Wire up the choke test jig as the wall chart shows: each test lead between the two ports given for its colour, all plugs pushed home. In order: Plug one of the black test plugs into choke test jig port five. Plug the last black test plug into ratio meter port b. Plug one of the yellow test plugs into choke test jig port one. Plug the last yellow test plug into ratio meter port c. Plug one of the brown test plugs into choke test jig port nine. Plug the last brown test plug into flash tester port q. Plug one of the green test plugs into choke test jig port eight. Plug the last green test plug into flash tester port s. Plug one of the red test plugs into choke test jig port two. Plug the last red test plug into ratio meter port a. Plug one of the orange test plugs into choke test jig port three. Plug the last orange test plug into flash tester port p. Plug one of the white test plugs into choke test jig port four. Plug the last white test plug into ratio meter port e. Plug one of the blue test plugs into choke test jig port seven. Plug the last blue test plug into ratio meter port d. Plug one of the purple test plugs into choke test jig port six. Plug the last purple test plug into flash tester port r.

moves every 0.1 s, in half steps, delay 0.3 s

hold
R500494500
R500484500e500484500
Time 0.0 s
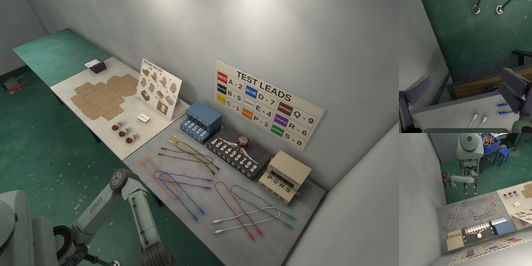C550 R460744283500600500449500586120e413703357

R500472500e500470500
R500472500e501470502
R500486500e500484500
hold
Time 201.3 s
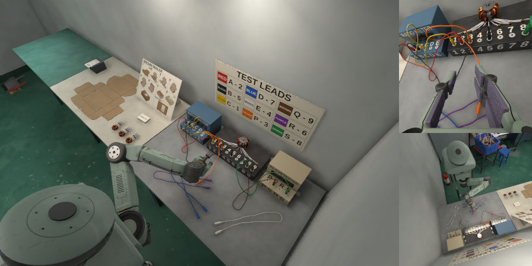C550 R496740402520575562572532438036e398702393

R494574491450526522500e523562525
R499552496470516512500e515544516
R499526498487508505500e507524508
R499508498e501506502
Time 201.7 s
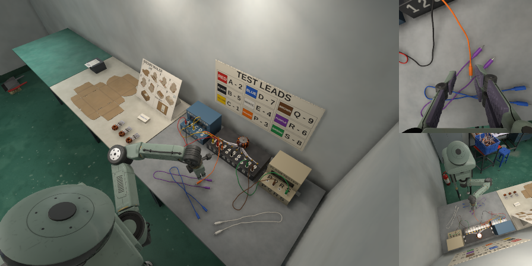C550 R488754394505599514547510412036e397713396

R500502500500500500500
R500500500
R503504501500498500480
R509524505500484500500
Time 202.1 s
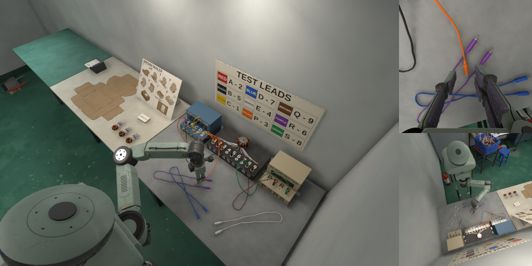C550 R488762393500600500540500408036e399719398

R514544509500470500500
R512548508500474500500e506514504
R508536503500488500500e499510503
R503526501
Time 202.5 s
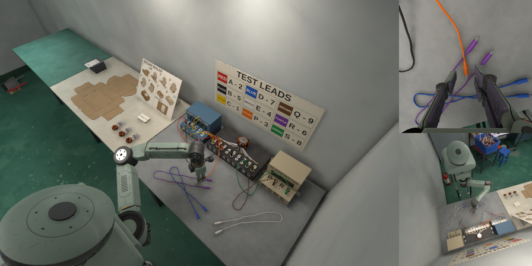C550 R488762393500600500541500409036e400720399

R500522500
R500518500
R500512500
hold
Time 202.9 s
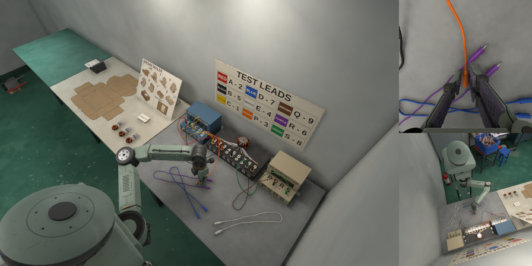C550 R490772395500600500554500416016e401723400

R500506500500500500484
hold
hold
hold
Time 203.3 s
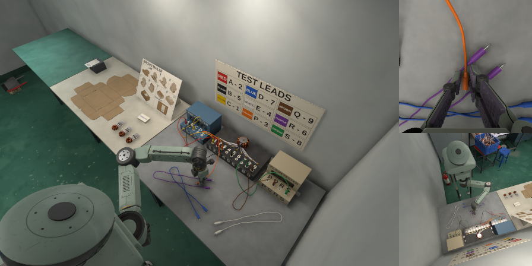C550 R490774395500600500555500416016e401724400

hold
hold
hold
hold
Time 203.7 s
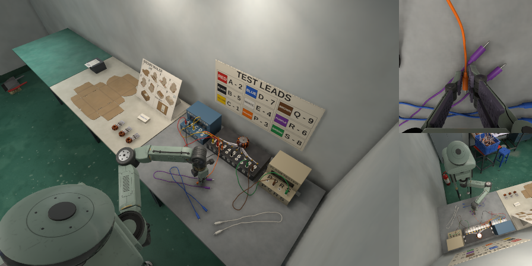C550 R490774395500600501555501416011e401724400

hold
hold
R501478497499500498500
R502448499500500496500e493474494
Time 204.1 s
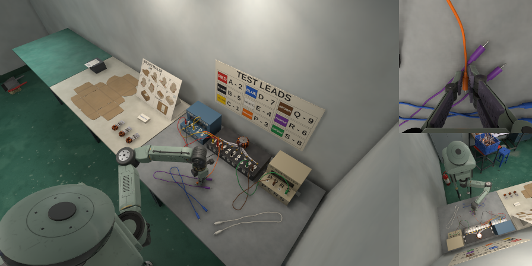C550 R490774395500600501555501416011e401724400

R501410502506500489500e487458488
R501384502512500482500e476454484
R506374498516500474500e473456481
R516376492519500471500e477458481
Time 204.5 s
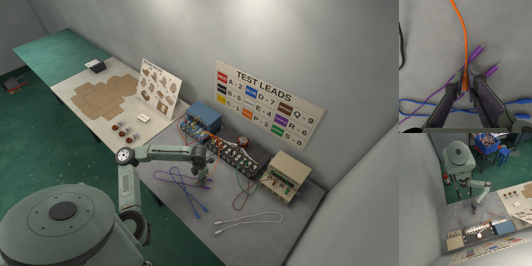C550 R490769395501600501555500416011e400721399

R541398473520500469500e497462488
R568418454523498465500e519462493
R592448438526496462500e538466498
R601474430526494462500e550468502
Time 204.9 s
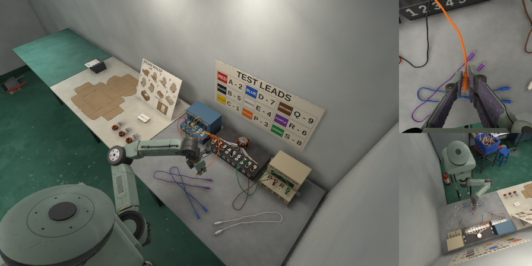C550 R491747395516598510555500416011e395712395

R605486428527494459500e575486511
R606486426529494459500e598496515
R607488428529492459500e621504513
R608486431531490458500e644512506
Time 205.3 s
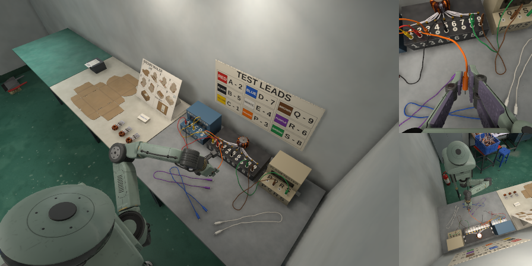C550 R509731383542586530558501418011e402704394

R614488451531490460500e638500491
R620488478532492462500e626508482
R619490518531492464500e601528488
R612496550529492465500
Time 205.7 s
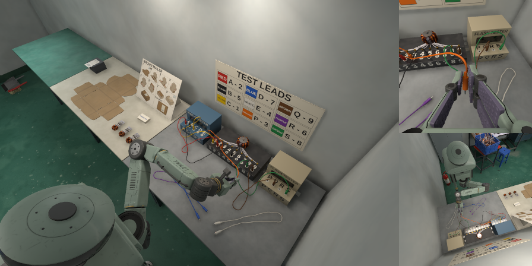C550 R529728369559565547562500422011e428704397

R607502570530492467500
R600510574529492471500
R583542564525494475500
R562578549522494479500
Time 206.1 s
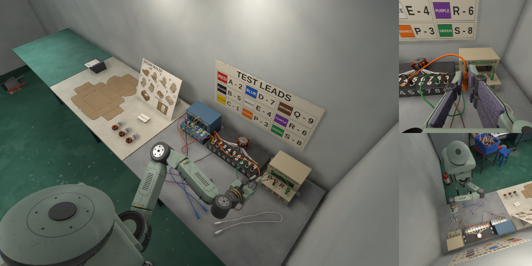C550 R557726370569532565568500427011e450707394

R537602528516496485500
R513604510508500493500
R500584500504500499500
R499560498e512524497
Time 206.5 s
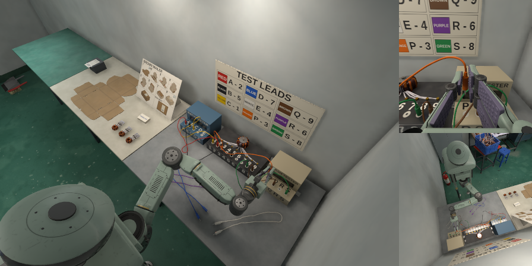C550 R575734384569506572573499431011e461716392

R500530500e506508498
R500510500
hold
hold
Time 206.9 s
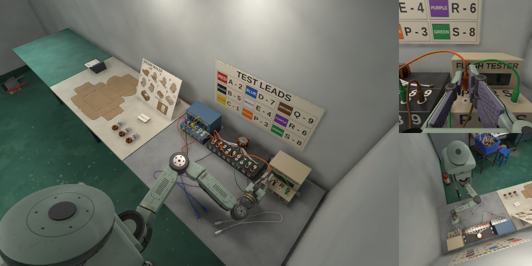C550 R577751385568501573573500432011e465726392

R500502500
R500506500
R500510500
R502512499
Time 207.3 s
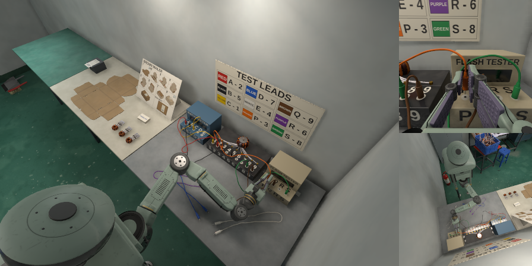C550 R577753385568501573573500432011e465726392

R501512502
R500512500
R500512500
R500514500
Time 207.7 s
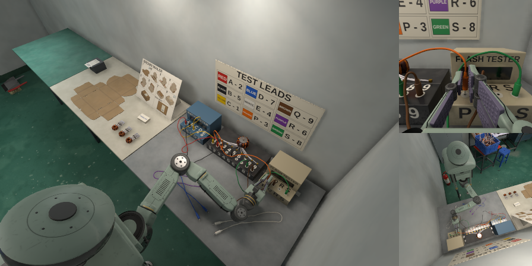C550 R577755384568501573573500432011e466727392

R500516500
R501520502
R500518500
R501522502
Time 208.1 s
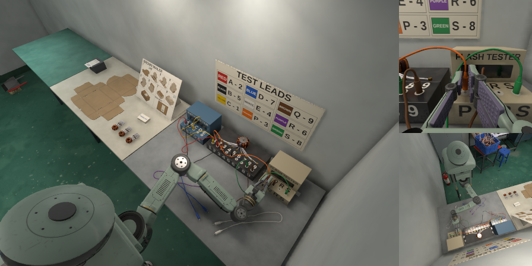C550 R577756385568500573573500432011e466729392

R501524502
R501524502
R501518502
hold
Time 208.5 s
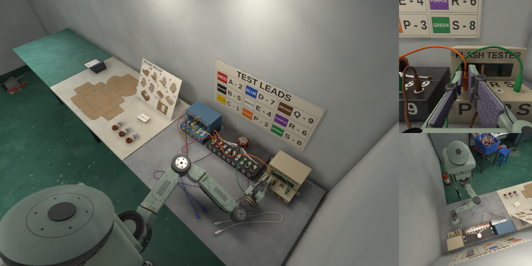C550 R577757384568499573573500432011e467730391

hold
R501508502497500503510
R501500502497500503511
R500496500
R499492498
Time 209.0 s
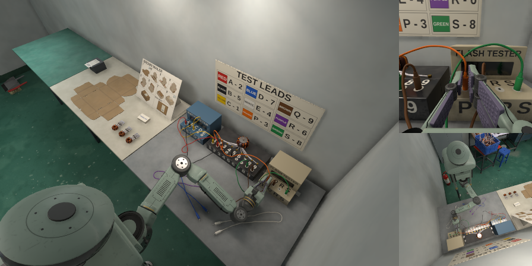C550 R577758384568499573573499432011e467730391

hold
R499500498
R484496482
R466488462
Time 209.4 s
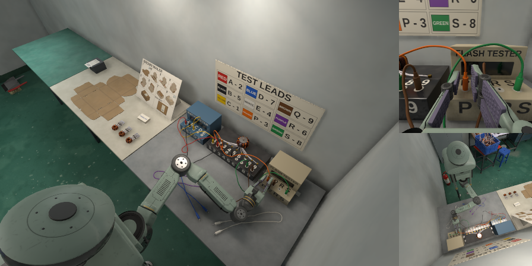C550 R577758385568501573573500432022e466730392

R444478440495500504500
R429466425487500511514e490470502
R424456420473500525500
R426450422460500540500
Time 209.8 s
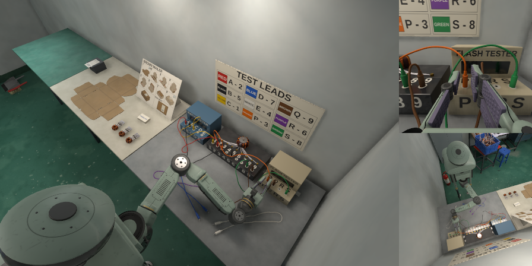C550 R573757381568501573573500432022e466729392

R429450435453508549500
R434458447450518552500
R427482451450524554500e446472517
R422510454455528554500e437456514
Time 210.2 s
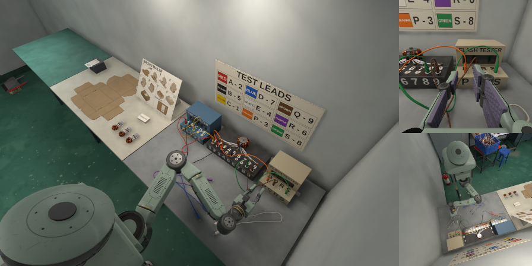C550 R560749366567520571573500431029e462723393

R417524453458532557500e447476512
R418530455461532558500e468502511
R415532454466534561500e476492505
R410534452470534561500e488494503
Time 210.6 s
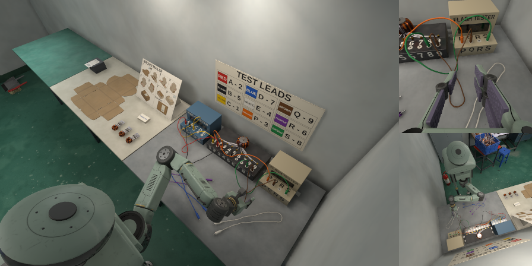C550 R542744353556571543560500420036e451717396

R413540453475532557500e493486498
R422550460481528550500e501492497
R449548475488518535500e508506499
R476542488494508517500
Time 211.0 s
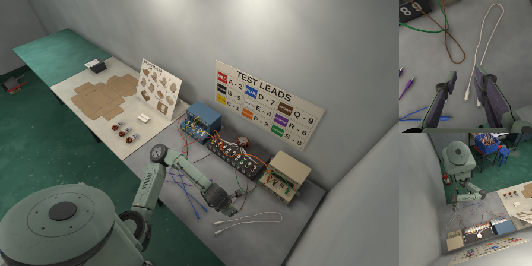C550 R523751344526596512538501408036e445716398

R491526495497502508500
hold
hold
hold
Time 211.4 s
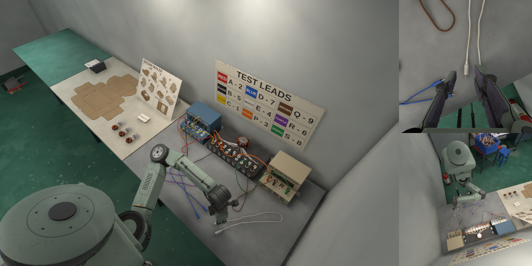C550 R512760338502600501525500403036e446717398

R512524502500504500486
R518546502500508500500
R515554500500508500500
R507546502
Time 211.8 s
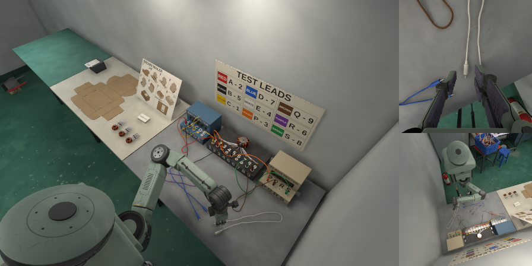C550 R512762337500600500525500403036e446717398

R502532499e499512503
R500520500500500500495e498502501
hold
R500502500500500500481
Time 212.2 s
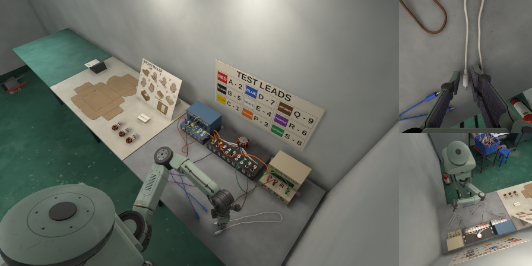C550 R515772338500600500520500402022e449724398

R500500500
hold
hold
hold
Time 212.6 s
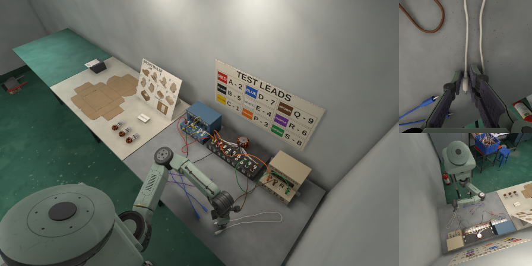C550 R514774338500600500520500402013e448724398

hold
hold
hold
R500474500499498498500
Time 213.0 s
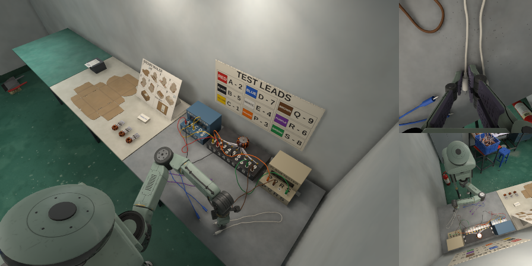C550 R514774338500600500520500402011e448724398

R501442502502496495500
R503408512505486485500e476454499
R505390530509474473500e452440499
R512400562513466463500e429452504
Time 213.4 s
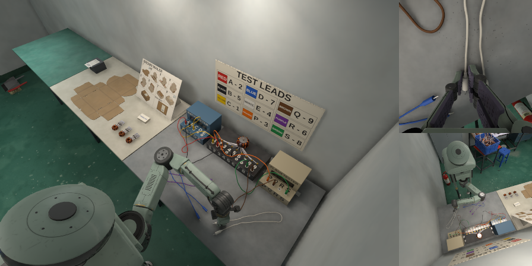C550 R515773338500600500521500402010e448723398

R515424593518460458500e415470508
R518446617523456454500e410482505
R519462626529454454500e417486503
R519466630537452451500e428486498
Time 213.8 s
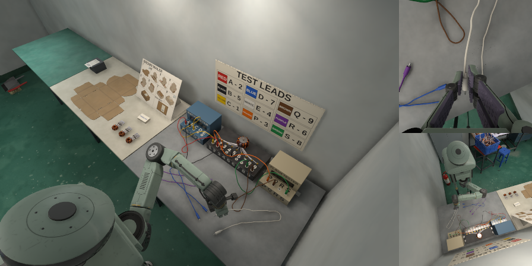C550 R516752345518598508536501407010e439713398

R519466630542454453500e446482493
R518466633547456456500e462478491
R517466631550460459500
R516466627551468465500
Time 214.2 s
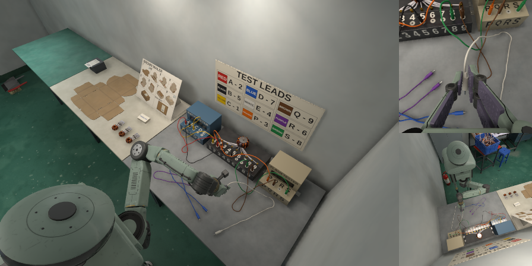C550 R519743367540586532562500422010e422710399

R516466627550476468500
R516466629548488470500
R514476623545496473500
R512510611541500478500
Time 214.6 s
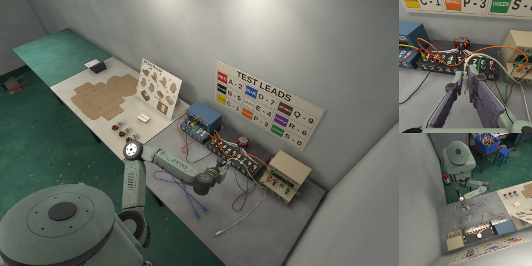C550 R524735398546550573584500446010e416706398

R511552594536500482500
R507588555525502488500
R503602518515502494500e512564515
R500586500e513548510
